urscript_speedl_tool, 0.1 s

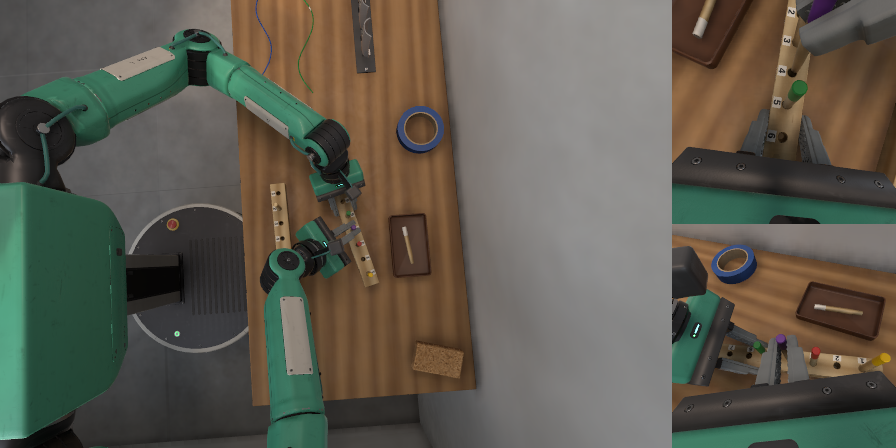R 33 867 62, 63 64 43, 56 0 -83, 9. L 19 950 121, 18 84 -51, -94 0 -33, 34. Camera 977, 0 100 8, 100 0 0

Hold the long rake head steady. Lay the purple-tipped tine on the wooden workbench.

speedl(in_tool([0.001, -0.001, 0.005, 0.00, 0.00, 0.00]), a=5) # right
rq_move(255) # right
speedl(in_tool([-0.001, 0.000, -0.001, 0.00, 0.00, 0.00]), a=5) # left
rq_move(198) # left
